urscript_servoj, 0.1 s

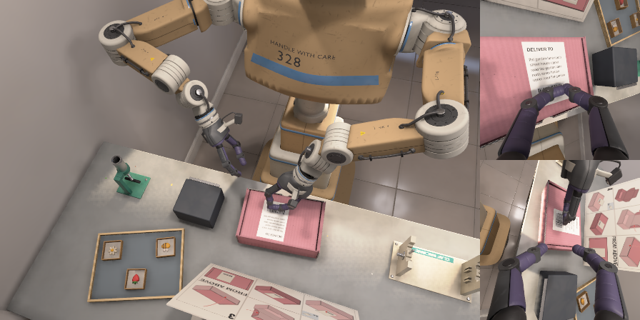R joints 85 54 -85 131 -48 -13 145, 386 -124 180, 36 61 -71, 86 8 50, 40, tips 0 -29 146, 0 28 147. L joints 98 9 -113 98 -42 -15 -93, 442 -9 97, 34 -40 -85, -5 -91 41, 0, tips 0 11 147, 0 2 142. Torso joints 554. Base. Camera 801 101 1060, -43 -23 -87, -32 94 -9
servoj([1.4896, 0.9451, -1.4884, 2.2816, -0.8458, -0.2336, 2.5350]) # right
rq_move(174) # right
set_thumb([0.000, -0.029, 0.146]) # right
set_index([0.000, 0.028, 0.147]) # right
servoj([1.7112, 0.1558, -1.9689, 1.7065, -0.7345, -0.2662, -1.6189]) # left
rq_move(255) # left
set_thumb([0.000, 0.011, 0.147]) # left
set_index([0.000, 0.002, 0.142]) # left
set_torso([0.554])
set_base([0.000, 0.000, 0.0000])

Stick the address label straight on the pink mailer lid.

servoj([1.4861, 0.9441, -1.4902, 2.2784, -0.8427, -0.2354, 2.5309]) # right
set_thumb([0.000, -0.028, 0.146]) # right
servoj([1.6709, 0.1476, -1.9879, 1.7154, -0.7139, -0.3115, -1.6245]) # left
set_thumb([0.000, -0.013, 0.134]) # left
set_index([0.000, 0.024, 0.128]) # left
set_torso([0.556])
set_base([0.000, 0.000, 0.0004])
